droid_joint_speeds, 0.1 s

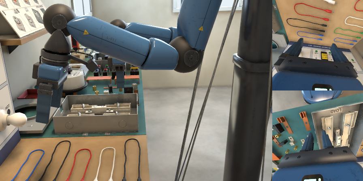R joints -17 -8 112 0 -103 17, 368 -126 120, 0 1 -100, 0 100 1, 31. L joints 11 10 106 0 -101 -11, 525 305 203, 24 5 -97, -1 100 5, 94. Torso joints 845. Base. Camera 303 926 475, 0 -94 -35, -100 1 -3

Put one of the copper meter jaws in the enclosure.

[0.36, -0.53, 0.21, 0.00, 0.32, -0.36, 0.67, 0.00, 0.00, 0.00, 0.00, 0.00, 0.00, 0.00, 0.000, 0.000, 0.000, 0.00]
